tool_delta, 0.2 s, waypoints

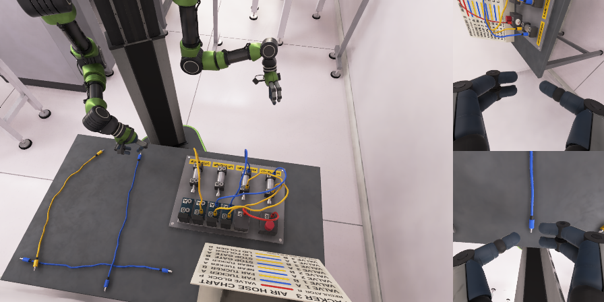R -382 983 571, 3 100 -5, -100 3 -1, 25, tips 0 -20 127, 12 22 129, -12 22 129. L 241 874 767, 18 47 -86, 2 88 48, 31, tips 0 24 129, 12 -24 130, -12 -24 130. Base. Camera 1073, 2 86 51, 100 -2 0

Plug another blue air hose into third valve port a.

R500506520497497504506t500496502i500501502m500502502 L500500501500500500501t500500500i500500500m500500500
